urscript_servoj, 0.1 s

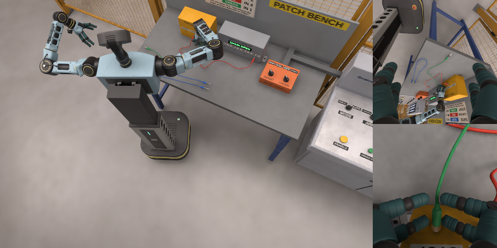R joints 82 69 -103 97 82 -67 -38, 466 -374 947, 5 -2 -100, 38 93 0, 13, tips 19 -14 109, 19 14 109, -19 17 109, -19 -16 108. L joints -31 83 52 113 122 -97 -151, 364 332 1203, 2 -52 -85, 100 4 0, 112, tips 19 66 131, 19 -66 131, -19 -66 131, -19 66 131. Torso joints 815. Base. Camera -737 -539 2659, 32 13 -94, 6 -99 -12
servoj([1.4252, 1.2058, -1.8059, 1.6863, 1.4246, -1.1721, -0.6602]) # right
rq_move(226) # right
set_thumb([0.019, -0.014, 0.109]) # right
set_index([0.019, 0.014, 0.109]) # right
set_middle([-0.019, 0.017, 0.109]) # right
set_ring([-0.019, -0.016, 0.108]) # right
servoj([-0.5490, 1.4461, 0.9018, 1.9744, 2.1227, -1.6967, -2.6436]) # left
rq_move(0) # left
set_thumb([0.019, 0.066, 0.131]) # left
set_index([0.019, -0.066, 0.131]) # left
set_middle([-0.019, -0.066, 0.131]) # left
set_ring([-0.019, 0.066, 0.131]) # left
set_torso([0.815])
set_base([0.000, 0.000, 0.0000])

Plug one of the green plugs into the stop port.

servoj([1.4431, 1.2250, -1.7943, 1.7238, 1.4243, -1.2016, -0.6457]) # right
rq_move(195) # right
set_thumb([0.019, -0.019, 0.109]) # right
set_index([0.019, 0.019, 0.109]) # right
set_middle([-0.019, 0.020, 0.110]) # right
set_ring([-0.019, -0.019, 0.109]) # right
servoj([-0.5496, 1.4483, 0.9004, 1.9723, 2.1231, -1.6952, -2.6450]) # left
